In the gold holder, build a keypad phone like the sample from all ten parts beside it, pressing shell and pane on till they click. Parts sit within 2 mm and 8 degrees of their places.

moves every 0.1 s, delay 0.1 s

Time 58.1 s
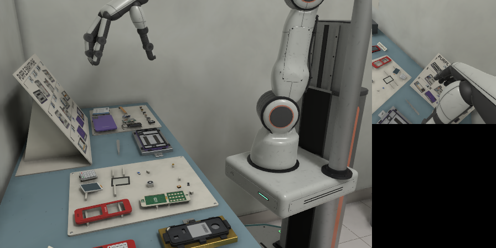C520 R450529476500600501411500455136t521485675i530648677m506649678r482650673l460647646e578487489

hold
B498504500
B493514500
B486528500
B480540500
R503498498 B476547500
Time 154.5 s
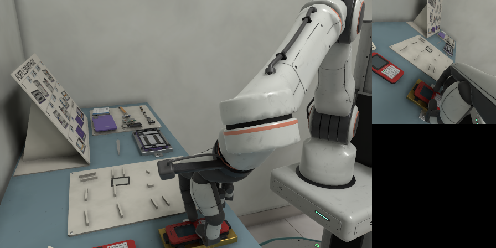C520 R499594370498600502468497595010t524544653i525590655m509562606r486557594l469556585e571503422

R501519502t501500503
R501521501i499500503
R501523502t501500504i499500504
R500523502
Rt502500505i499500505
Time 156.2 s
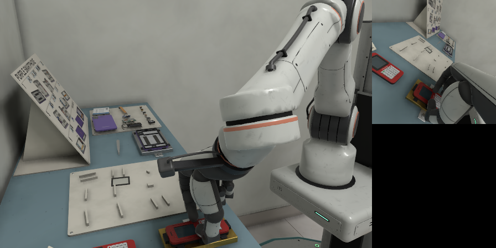C520 R499593370499600503467497594010t526544658i524589660m509562606r486557594l469556585e571503422

R498490504500496502500t500500498i500501498
R496490508502489506500t498504497i501496497
R495492512503485509500t498499497i501501497
R494496514503484509500t497492498i499507498
R493498514502484508500t498489499i498511499
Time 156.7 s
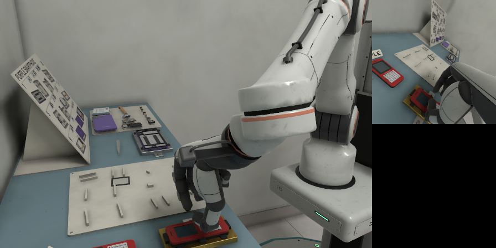C520 R497589373491600505455492589009t525545656i525589658m509562606r486557594l469556585e575499427

R493499515502485508500
R492499515502486507500
R492500515502486506500
R492500515501486506500
R492500515500486506500
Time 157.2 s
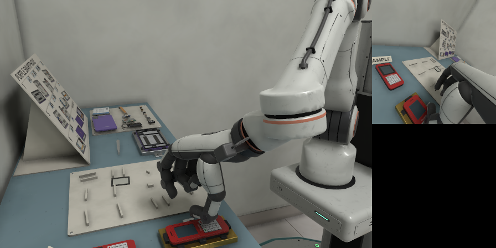C520 R492589380478597504434481572025t523534655i523599657m509562606r486557594l469556585e583492438

R492499515499488505500
R491499516499489504500
R491499516498489504500
R491500516498489504500
R491500515497490504500
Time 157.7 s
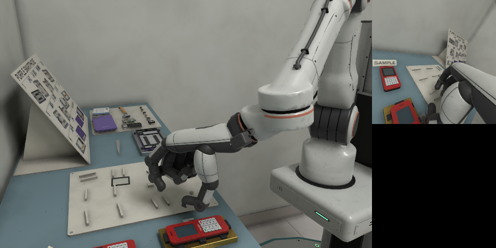C520 R486589388469595495419476553025t523534655i523600657m509562606r486557594l469556585e589488450

R491499515497491503500
R491499516497491503500
R490499516497491503500
R491500515497492502500
R491500515497493501500
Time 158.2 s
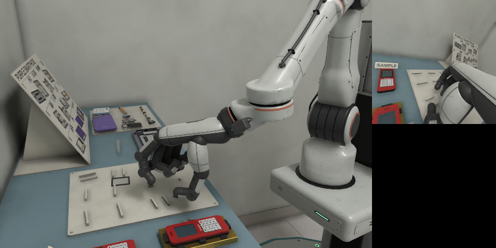C520 R481589395466593485412474539025t523534655i523600657m509562606r486557594l469556585e595486460

R490500515497493501500
R490499515497493501500
R490499516496494501500
R490499515496495501500
R490500515497494500500
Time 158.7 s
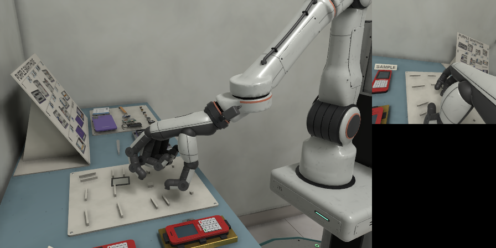C520 R475589402469591475407476529025t523534655i523600657m509562606r486557594l469556585e599486465

R490499515497494500500
R490499516497495500500
R490500515497495499500
R490500514497494499500
R490499514497494499500
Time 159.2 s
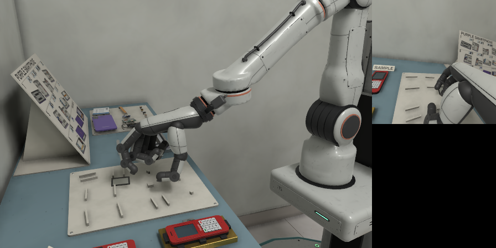C520 R471589409473590467404479520025t523534655i523600657m509562606r486557594l469556585e600486466

R490499515497495498500
R489498514497495498500
R488498514497494498500
R489499515498494498500
R489499515498493497500
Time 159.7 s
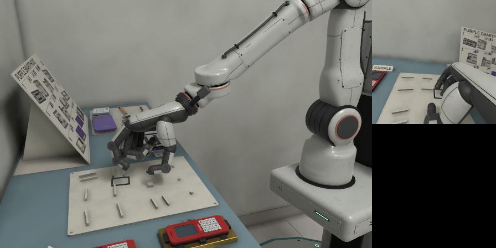C520 R465590417482589459402484509025t523534655i523600657m509562606r486557594l469556585e596486465

R489500514498493497500
R489501513497493497500
R489502513498493496500
R489503513498492496500
R489504513498491496500
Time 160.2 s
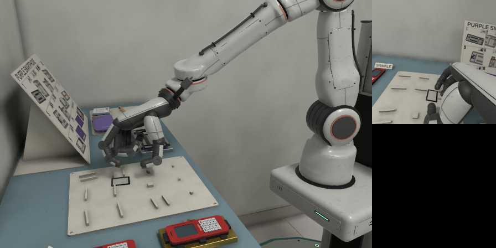C520 R459591424494588454401491495025t523534655i523600657m509562606r486557594l469556585e586487465

R489506513498491496500
R489506512499491495500
R493505508499493496500
R497502504
hold
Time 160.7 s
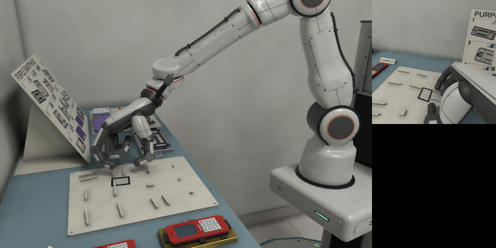C520 R455594429508587452402498481025t523534655i523600657m509562606r486557594l469556585e572491467

hold
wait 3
R501499500
hold
hold
R499500493
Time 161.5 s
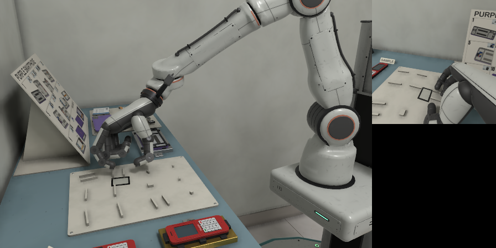C520 R455594429508587451402498481025t523534655i523600657m509562606r486557594l469556585e572491467

R498501487
R497502484
R497503486
R498506491500499500500
R499510495
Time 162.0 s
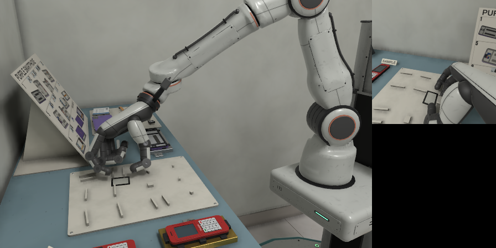C520 R453595422509587452402499480025t523534655i523600657m509562606r486557594l469556585e570491465

R500508499
R500505500
hold
hold
Rt501506500i501497500
Rt501508500i501495500
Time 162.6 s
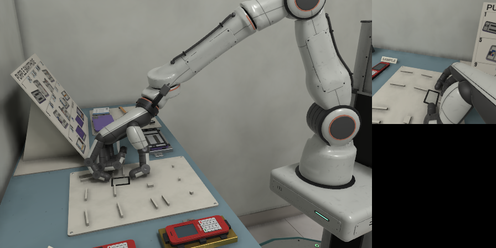C520 R453598422509587452402499480025t524534654i523599657m509562606r486557594l469556585e568492465

Ri501495500
R501500500t499499500i500499500
Rt499501499i500497499m500500497r500500498l501500498
Rm500500495r500500496l501500496
Rr500500496
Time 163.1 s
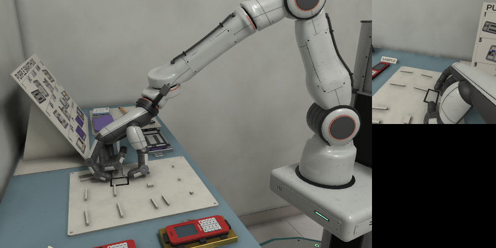C520 R453598422509587452402498480020t524537655i524597657m509562605r486557594l470556584e568492465

Rm500500496r500500496l500501496
Rm500500496r500501497
hold
Rr500502498l501500499
hold
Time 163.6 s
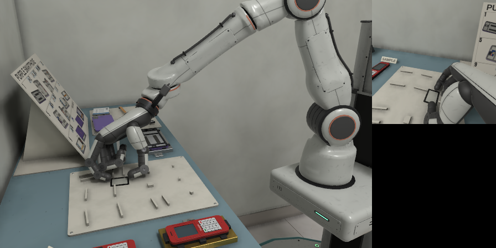C520 R453598422509587452402498480021t524537655i524597657m509562598r486557588l470557579e568492465

R501497500
R502494500
R501490500
R501487500
R503481496499499500500
R508477491498498500500
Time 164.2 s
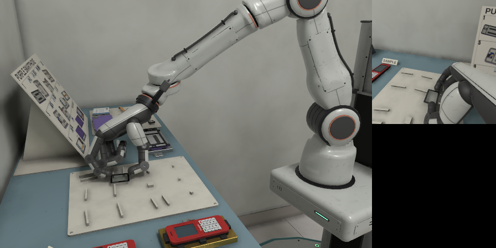C520 R453595422509587452402499480021t524537655i524597657m509562597r486559587l470557579e569492465

R517482479498498499500
R525491468498498499500
R529497463498498500500
R530499463498498500500
R529499463497497499500
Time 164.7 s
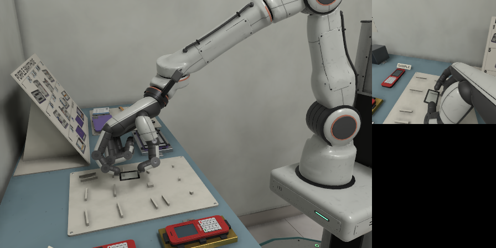C520 R463588409511585449403498477021t524537655i524597657m509562597r486559587l470557579e579489463

R529499463
R529499464498498499500
R530499463497497499500
R529499463
R529499463497498499500
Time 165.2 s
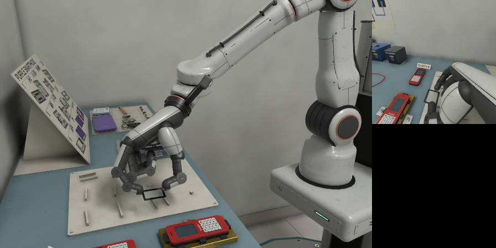C520 R479588388514583447404499473021t524537655i524597657m509562597r486559587l470557578e587487462

R528500465497498499500
R525502469497498500500
R519507477498497500500
R512510486498497499500
R505509494
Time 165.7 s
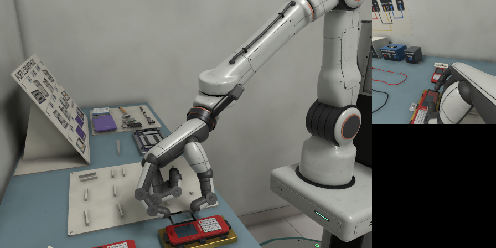C520 R492589371516581444405498469021t524537655i524597657m509562597r486559587l470557578e591487461

R501506499
hold
hold
hold
hold
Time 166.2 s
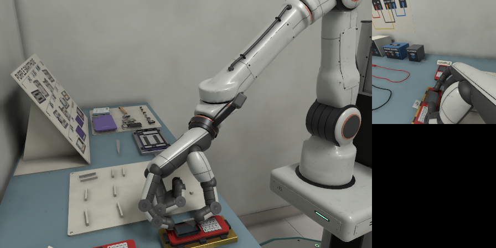C520 R494592369518581443405499468021t524537655i524597657m509562597r486559587l470557578e589487460

hold
R500499501
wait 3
R500500501
R500501501
hold
Rt501502499i500498499
Rt500501500i500499500
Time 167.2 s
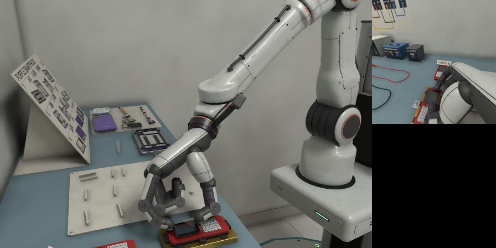C520 R493593369518580443405499468021t524537655i524597657m509562597r486559587l470557578e588487460

Rt500499500i500501500
Ri500502500
Rt500497500i500503500
Rm500500504r500500503l500500502
Rm500500506r500498504l500499503
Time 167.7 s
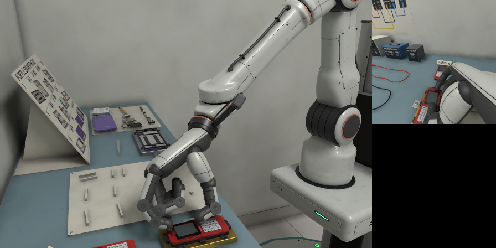C520 R494593369518580443405499468023t524536655i524598657m509562597r486559587l470557578e588487460

Ri500500499m500500506r500498504l500498504
Rm500500504r500500503l500500502
R500497500r500500503l500500503
R500495500t500504500i500497500r500500503
R501496499505495502500t500506500i501492500
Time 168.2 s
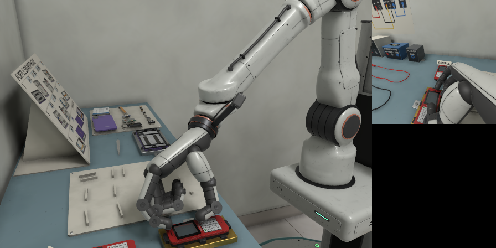C520 R493592369518580443405498468025t524534655i524599656m509562605r486557593l469556584e589487460

R500498498511491505500i501490501
R499498497513489506500i500495500
R500498498513489506500t500502500i500496500
R501499498513489507500
R501499498512488507500t500502500
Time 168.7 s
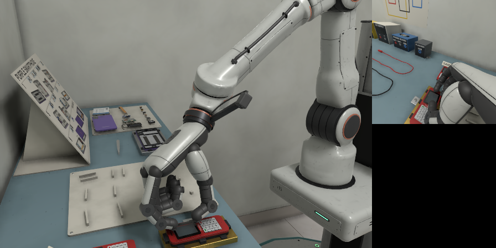C520 R493592369519590461411498454014t524540655i525590657m509562605r486557594l469555584e588487458

R501498497512488508500t500503500i500499500
R500499498511489508500t500499500
R501499498511489509500t500501499i500497499m500500498r500500498l501500498
R501499499511489509500t500502500i500499500m500500501r499500500l501500500
R502499498510488510500t500502499i500498499m499500500r500500499
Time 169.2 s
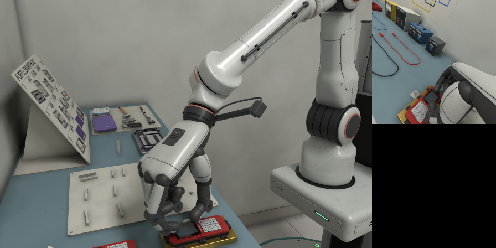C520 R493592369508599488425498434011t524542654i525588656m509561604r486557593l470555584e587488456

R502500499509489510500t500502500i500501500m499500502r500500501
R502500499506494506500
R501499500502498502500
hold
hold
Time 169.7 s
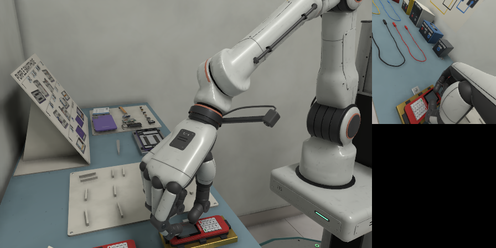C520 R493592369498600500434498425009t524544654i525588656m508561606r486557594l470555584e587488455

hold
hold
R501500501
hold
hold
R501499501
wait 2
R500501501
